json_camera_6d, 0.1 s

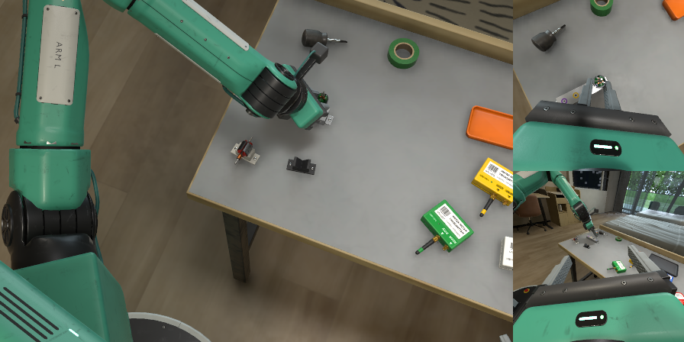R 279 256 934, -29 -81 51, 90 -41 -14, 110. L 115 -130 1307, 46 0 89, 53 80 -28, 22. Camera 1231, -1 -38 -92
{"right": {"position": [0.279, 0.256, 0.934], "rotation": [-0.322, -0.415, -0.851, 0.901, -0.409, -0.142], "gripper": 0.110}, "left": {"position": [0.115, -0.130, 1.307], "rotation": [0.710, -0.602, -0.365, 0.535, 0.798, -0.277], "gripper": 0.022}}

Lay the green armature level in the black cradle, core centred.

{"right": {"position": [0.279, 0.257, 0.934], "rotation": [-0.322, -0.415, -0.851, 0.902, -0.409, -0.142], "gripper": 0.110}, "left": {"position": [0.113, -0.129, 1.300], "rotation": [0.819, -0.404, -0.407, 0.377, 0.914, -0.149], "gripper": 0.000}}
